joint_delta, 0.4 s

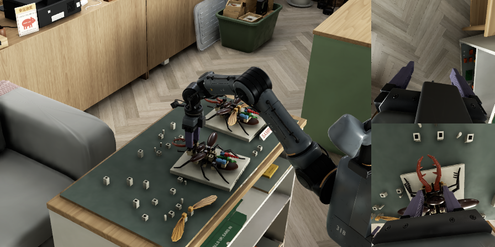R joints 156 33 95 89 36 51 3, 163 -760 954, 0 1 -100, -86 -52 -1, 49. L joints 22 -10 -37 90 13 -115 26, 462 -38 707, 0 0 -100, 0 -100 0, 94. Torso joints 247. Base. Camera 1135 634 2110, -47 -70 -54, -84 55 2

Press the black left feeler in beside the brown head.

R490501500520500479492499 L498503501505500497499500 B500500500
